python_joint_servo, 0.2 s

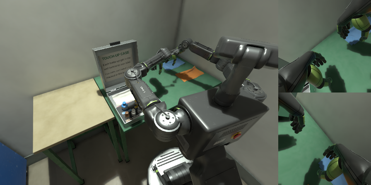R joints 89 31 -77 61 81 -63 0, 674 -181 906, 2 -2 -100, 87 49 1, 52, tips 15 13 124, 21 80 125, 4 80 125, -13 81 122, -28 83 110. L joints 93 9 -85 75 57 -82 74, 602 -28 906, 1 -6 -100, -99 -11 0, 53, tips 15 -13 124, 21 -80 125, 4 -81 125, -12 -81 121, -28 -83 109. Torso joints 297. Base. Camera -195 408 1497, 69 -24 -68, -34 -94 -1
right.servo_j([1.548, 0.539, -1.342, 1.068, 1.421, -1.093, -0.006])
right.gripper.move(0.052)
right.move_thumb(0.015, 0.013, 0.124)
right.move_index(0.021, 0.080, 0.125)
right.move_middle(0.004, 0.080, 0.125)
right.move_ring(-0.013, 0.081, 0.122)
right.move_little(-0.028, 0.083, 0.110)
left.servo_j([1.616, 0.152, -1.482, 1.305, 0.986, -1.423, 1.297])
left.gripper.move(0.053)
left.move_thumb(0.015, -0.013, 0.124)
left.move_index(0.021, -0.080, 0.125)
left.move_middle(0.004, -0.081, 0.125)
left.move_ring(-0.012, -0.081, 0.121)
left.move_little(-0.028, -0.083, 0.109)
torso.move(0.297)
base.move(0.000, 0.000, 0.000)

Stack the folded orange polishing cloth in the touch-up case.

right.servo_j([1.550, 0.510, -1.336, 0.988, 1.428, -1.090, -0.074])
right.move_little(-0.028, 0.083, 0.109)
left.servo_j([1.612, 0.110, -1.480, 1.238, 0.982, -1.413, 1.288])
left.gripper.move(0.052)
left.move_index(0.021, -0.081, 0.125)
